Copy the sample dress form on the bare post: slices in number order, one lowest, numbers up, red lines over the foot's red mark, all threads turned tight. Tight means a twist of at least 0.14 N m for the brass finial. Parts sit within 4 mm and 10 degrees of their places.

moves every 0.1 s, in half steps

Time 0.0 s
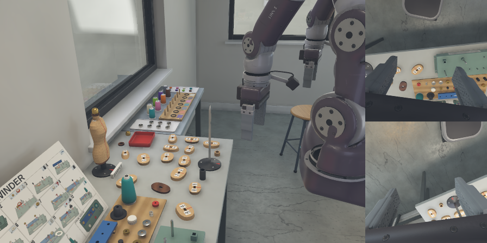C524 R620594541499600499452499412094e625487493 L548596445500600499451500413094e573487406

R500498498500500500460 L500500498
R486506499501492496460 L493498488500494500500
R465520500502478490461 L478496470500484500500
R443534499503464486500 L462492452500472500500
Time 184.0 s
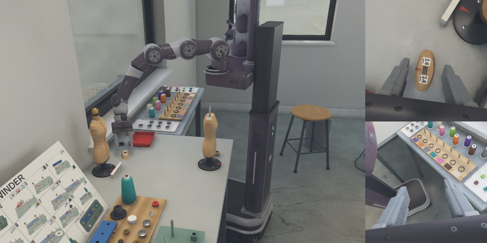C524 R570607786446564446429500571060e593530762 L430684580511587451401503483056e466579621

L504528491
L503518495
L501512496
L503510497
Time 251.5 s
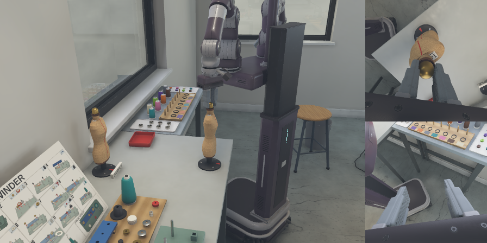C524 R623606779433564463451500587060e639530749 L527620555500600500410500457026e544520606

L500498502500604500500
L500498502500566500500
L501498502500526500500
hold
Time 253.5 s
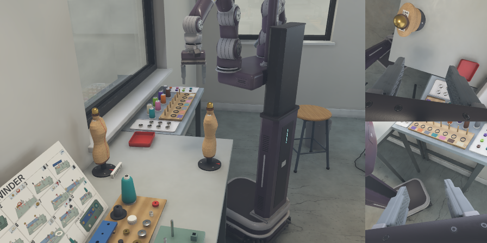C524 R623607779433564463451500587060e639530749 L511600571500600499400500506071e542510623

hold
hold
hold
hold
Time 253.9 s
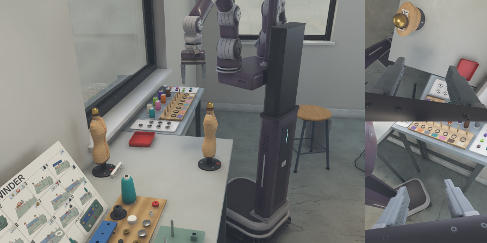C524 R623607779433564463451500587060e639530749 L511600571500600500400500506071e542510623

hold
hold
hold
hold
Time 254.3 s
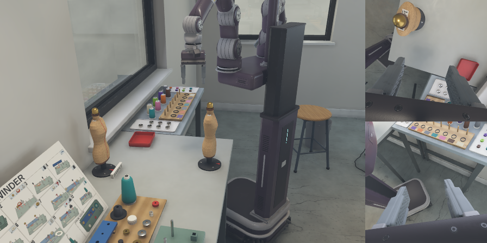C524 R623607779433564463451500587060e639530749 L511600571500600500400500506071e542510623

hold
hold
hold
hold
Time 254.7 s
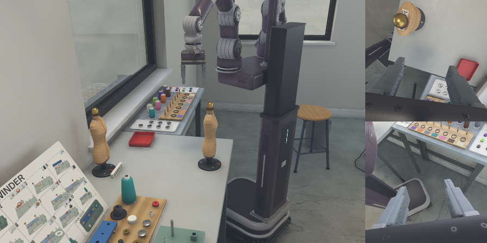C524 R623607779433564463451500587060e639530749 L511600571500600500400500506071e542510623

done
